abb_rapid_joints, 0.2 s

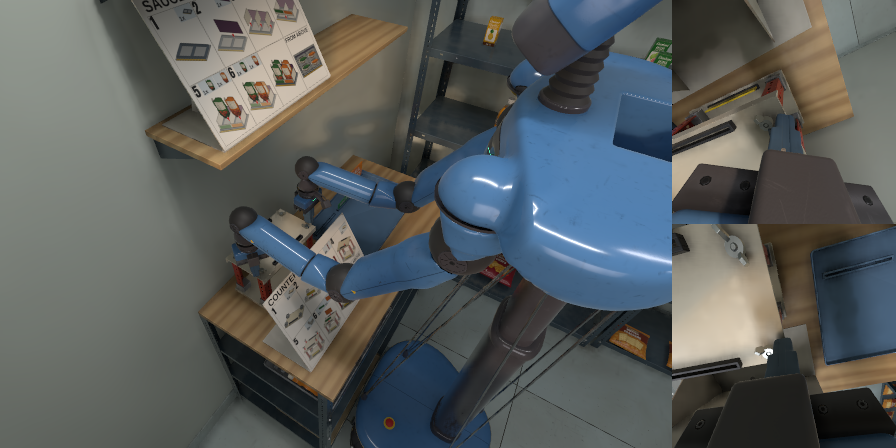R joints -17 33 71 0 -104 21, 600 -54 1033, 0 0 -100, -6 -100 0, 0. L joints 0 31 74 0 -105 143, 614 218 1031, -1 0 -100, 60 80 0, 0. Torso joints 839. Base. Camera 53 691 1984, 35 -59 -73, -85 -53 2
T_ROB_R: MoveAbsJ [-17.3,32.5,71.3,0.1,-103.6,20.7], vmax, fine, tool0;
T_ROB_R: g_MoveTo 0.0;
T_ROB_L: MoveAbsJ [0.3,31.0,73.5,0.0,-105.0,143.1], vmax, fine, tool0;
T_ROB_L: g_MoveTo 0.0;
Set_torso [839.2];
Set_base [0.0,0.0,0.0];

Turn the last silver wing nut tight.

T_ROB_R: MoveAbsJ [-17.8,31.6,72.6,0.1,-104.3,21.1], vmax, fine, tool0;
T_ROB_R: g_MoveTo 0.2;
T_ROB_L: MoveAbsJ [-0.3,31.7,72.4,0.0,-104.2,143.8], vmax, fine, tool0;
Set_base [-0.1,0.1,0.0];
